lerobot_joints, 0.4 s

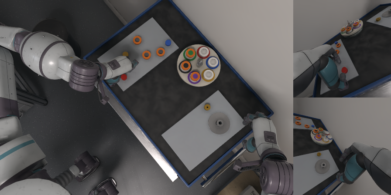R joints 144 57 -92 102 97 -65 12, 771 -225 155, 1 1 -100, 82 57 1, 46, tips 21 25 153, 34 92 155, 9 91 155. L joints 101 68 -52 140 63 -93 65, 577 239 32, 1 0 -100, -100 -1 0, 25, tips 24 -26 133, 25 -90 135, 9 -54 93. Torso joints 333. Base. Camera 486 -25 1042, 10 13 -99, 77 -63 0
{"right_j1.pos": 143.7, "right_j2.pos": 57.2, "right_j3.pos": -92.1, "right_j4.pos": 101.8, "right_j5.pos": 96.6, "right_j6.pos": -65.3, "right_j7.pos": 11.7, "right_grip.pos": 39, "right_thumb_x.pos": 21.0, "right_thumb_y.pos": 24.5, "right_thumb_z.pos": 152.7, "right_index_x.pos": 33.9, "right_index_y.pos": 91.6, "right_index_z.pos": 155.1, "right_middle_x.pos": 9.3, "right_middle_y.pos": 91.2, "right_middle_z.pos": 154.7, "left_j1.pos": 101.5, "left_j2.pos": 68.2, "left_j3.pos": -52.4, "left_j4.pos": 140.3, "left_j5.pos": 62.9, "left_j6.pos": -92.6, "left_j7.pos": 65.3, "left_grip.pos": 21, "left_thumb_x.pos": 24.4, "left_thumb_y.pos": -26.4, "left_thumb_z.pos": 133.0, "left_index_x.pos": 24.9, "left_index_y.pos": -90.1, "left_index_z.pos": 135.1, "left_middle_x.pos": 8.7, "left_middle_y.pos": -53.9, "left_middle_z.pos": 92.9, "t1.pos": 332.6, "forward.pos": 0.0, "left.pos": 0.0, "turn_left.pos": 0.0}

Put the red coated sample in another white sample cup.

{"right_j1.pos": 143.7, "right_j2.pos": 57.2, "right_j3.pos": -92.1, "right_j4.pos": 101.8, "right_j5.pos": 96.6, "right_j6.pos": -65.3, "right_j7.pos": 11.7, "right_grip.pos": 39, "right_thumb_x.pos": 21.2, "right_thumb_y.pos": 24.3, "right_thumb_z.pos": 152.7, "right_index_x.pos": 33.9, "right_index_y.pos": 91.8, "right_index_z.pos": 155.0, "right_middle_x.pos": 9.3, "right_middle_y.pos": 91.2, "right_middle_z.pos": 154.7, "left_j1.pos": 100.5, "left_j2.pos": 68.2, "left_j3.pos": -52.8, "left_j4.pos": 140.4, "left_j5.pos": 61.8, "left_j6.pos": -92.0, "left_j7.pos": 65.4, "left_grip.pos": 18, "left_thumb_x.pos": 24.4, "left_thumb_y.pos": -28.4, "left_thumb_z.pos": 133.0, "left_index_x.pos": 24.8, "left_index_y.pos": -88.1, "left_index_z.pos": 135.1, "left_middle_x.pos": 8.7, "left_middle_y.pos": -54.0, "left_middle_z.pos": 92.6, "t1.pos": 332.6, "forward.pos": 0.0, "left.pos": 0.2, "turn_left.pos": 0.0}
